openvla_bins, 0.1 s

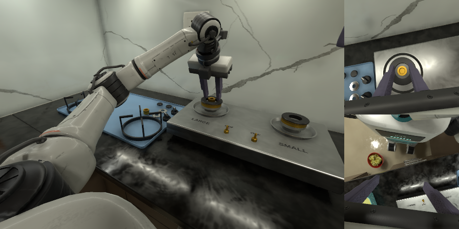R 173 -33 60, 0 88 48, -59 -39 71, 128. L 156 -75 600, 27 57 77, 83 27 -49, 40. Base. Head 54 29. Camera 353, 0 -88 -48

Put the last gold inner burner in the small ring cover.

128 128 128 128 128 128 255 122 120 126 128 125 126 80 128 128 128 128 128
